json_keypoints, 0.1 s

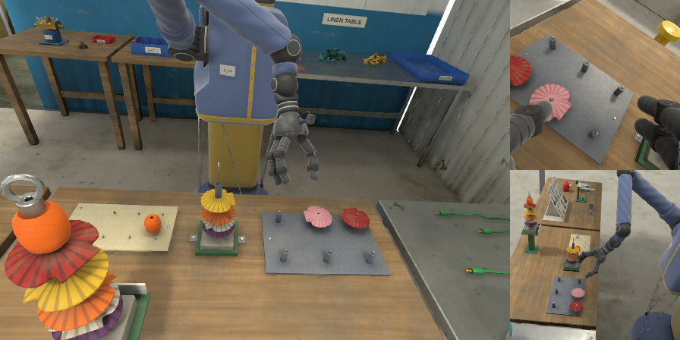R 735 173 176, 67 17 -72, 48 -84 24, 102, tips 0 -63 176, 15 61 178, -15 61 178. Base. Camera 1361 -14 655, -80 8 -60, 4 100 9
{"arm": {"points": [655.1, 151.9, 263.0, 705.9, 224.2, 161.5, 764.5, 121.3, 190.8], "thumb": [0.0, -63.2, 176.4], "index": [15.2, 60.9, 178.1], "middle": [-15.2, 61.5, 177.8]}, "base": [0.0, 0.0, 0.000]}

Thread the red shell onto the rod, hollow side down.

{"arm": {"points": [654.7, 195.5, 243.5, 704.6, 274.9, 146.9, 765.6, 172.0, 171.0], "thumb": [0.0, -63.0, 176.0], "index": [15.2, 61.3, 178.1], "middle": [-15.2, 61.8, 177.8]}}
